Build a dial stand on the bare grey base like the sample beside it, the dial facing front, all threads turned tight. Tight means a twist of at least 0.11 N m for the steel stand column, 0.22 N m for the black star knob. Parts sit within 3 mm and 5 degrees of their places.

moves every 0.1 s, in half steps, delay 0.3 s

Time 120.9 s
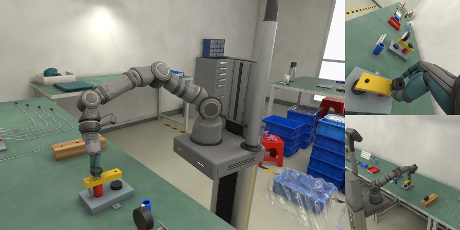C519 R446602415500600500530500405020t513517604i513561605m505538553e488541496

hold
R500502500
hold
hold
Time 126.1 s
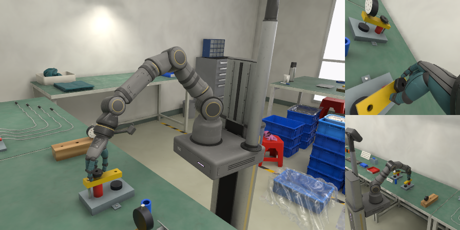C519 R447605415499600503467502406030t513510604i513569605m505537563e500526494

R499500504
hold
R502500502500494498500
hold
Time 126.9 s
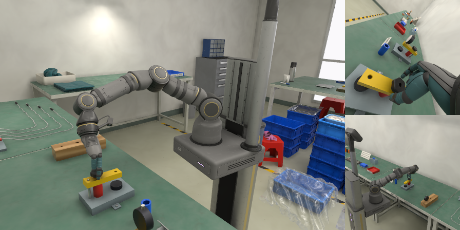C519 R446604415500600500541500409030t513510604i513569605m505537563e486544494

R498498500500514500500t500505500i500495500
R498498500500518500500t500504500i500495500
R500498500500526500500t500501500i500495500
R500500500500538500500t500499500i500498500
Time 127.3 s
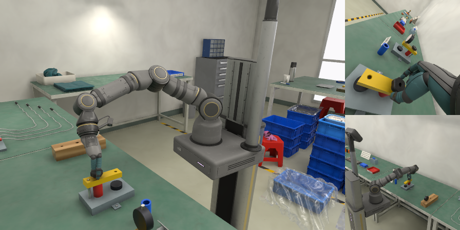C519 R446604415500600500539500408025t513513604i513565605m505537563e486544494

R500500500500562500500t500506499i500495499m500500499
R498500500502588500500t501513498i501490498m500500497
R500500500502610500500t502518496i502486496
R500500500502624500500m500500497
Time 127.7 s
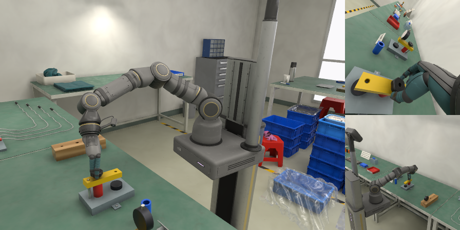C519 R446604415500600500525500403023t513513605i513561605m505537563e487541496

R500500502500628500500t503518496i501485496m500500497
R500500502498624502500
R500500502498620502500m500500497
R498498502498618502500t504516497
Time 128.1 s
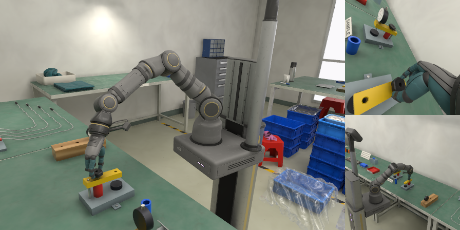C519 R446604415501600502468502405020t511516604i514560605m506537559e497529496

R498498502500620502500
R498496502500626502500m500500498
R498496502501632504500
R498496500503638504500
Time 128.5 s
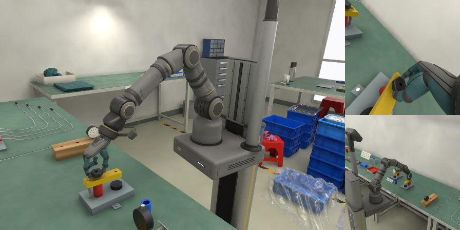C519 R446605415502600500417501444019t512517604i512561605m506537556e514520481

R500496500503640504500m500501498
R500498500504640502500
R502498500502636502500
R502498500502622500500
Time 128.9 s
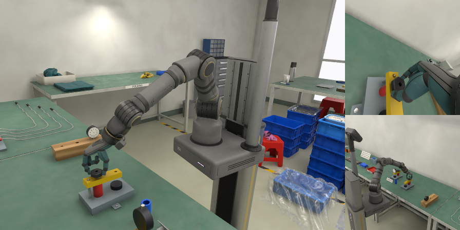C519 R446604416501600499401502511020t513516604i512560605m506537554e526525465

R502498500502600500500
R502498500502566500500
hold
hold
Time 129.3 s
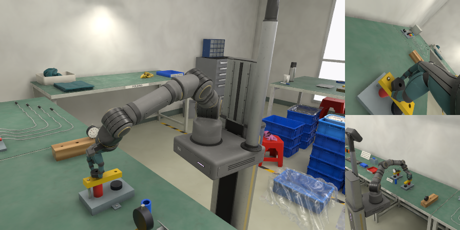C519 R446604415500600499432500573020t512516604i512560605m506538553e523540453

hold
hold
R502498502500496498500t502515497i502486497
R502498502500490498500t501507499i501494499
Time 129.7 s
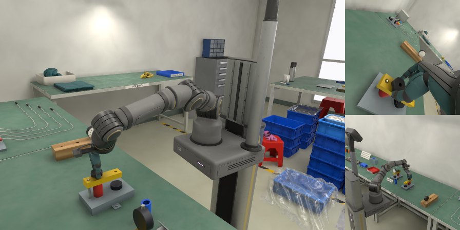C519 R446604415499600500449500586020t512517604i512560605m506538553e516550451

R500498502500480500500t500499500i500500499
R500498500500468500500i500501500
R500498500500442500500t499498500i500501500
R498498502500416500500t499498500i500501500
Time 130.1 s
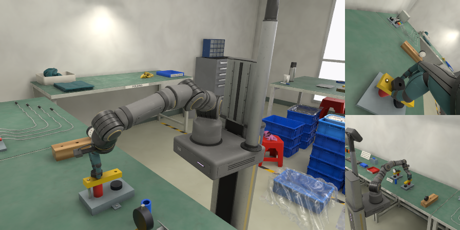C519 R446604415500600500447500585021t513516604i512561605m506538553e516549451

R500500502500388500500t499496500i500503500
R500500502500372500500t500495500i501505500m500499504
R502500500500362500500m500500505
R502500500498360500500t500498500m500500506
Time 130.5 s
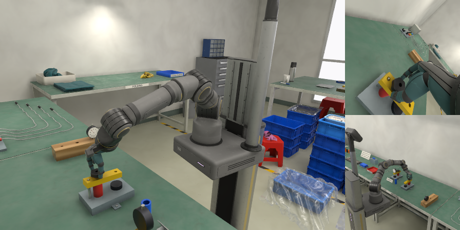C519 R445604415500600500423500564025t513514605i512563605m506538553e522541452

R502502498498362500500m500500505
R500500500498366500500m500499504
R500498500498372500500m500499503
R498496500498378502500
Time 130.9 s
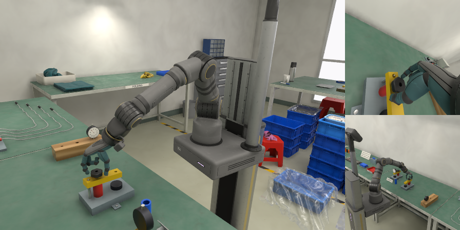C519 R446604415501600500400501497031t512510605i513568605m506537558e527526463

R496494499498380502500
R496494499498374500500
R496490499496368499500
R494488499494360497500e377596581
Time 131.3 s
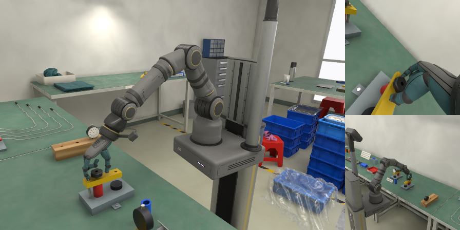C519 R447605415501600502425502434031t512509605i513569605m506536562e516520479

R494488501492364497500
R494492503495376495500
R495496505497402496500
R497500506498436498500
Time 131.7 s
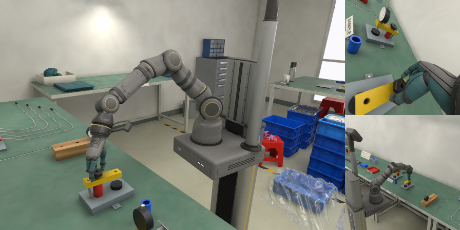C519 R447605414499600502487502401031t512509605i513569605m506536562e498528494

hold
hold
hold
hold
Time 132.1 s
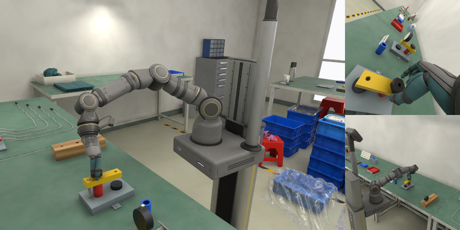C519 R446604415500600500537500407031t512509605i513569605m506536562e487543494

R500500502500504498500t501502500i500498500
R500500502500508498500t501505500i500495500
R500498502500514500500t500505500i500495500
R500498500500518500500t500505500i500495500
R500498500500526500500t500504500i500496500
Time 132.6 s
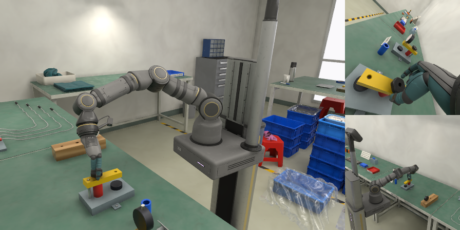C519 R446604415500600500540500408030t512510605i513568605m506536562e486544494

R500498500500538500500t500504500i500496500
R500500500500562500500t500501500i500500501
R500500500500588500500t501507499i500495499m500500499
R500500500500612500500t502514497i501488497m500500497
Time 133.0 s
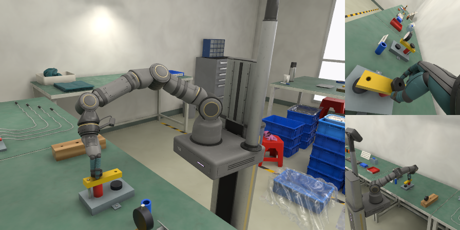C519 R446604415500600500532500405023t513514605i513562605m506536562e487542495

R500502502500624500500t503517496i502485496
R500500502500626502500m500500497
R500500502500620502500t504518496i502485496m500500497
R500498502498616502500t504517497i501484496
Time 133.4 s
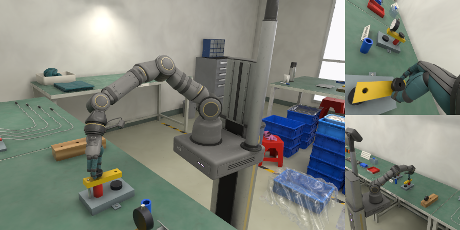C519 R446604415501600501492501400021t511515604i513561605m506536561e493532497

R500498502498612502500t504516497m500500497
R500498502498614502500
R498498502500620502500
R498496502502628502500m500501498
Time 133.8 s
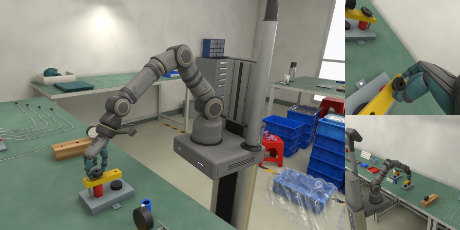C519 R446605415501600501433501426019t511517604i513561605m506536557e510521485

R498496500504636502500
R500496500504640502500
R500496500504640502500
R502498500504638502500
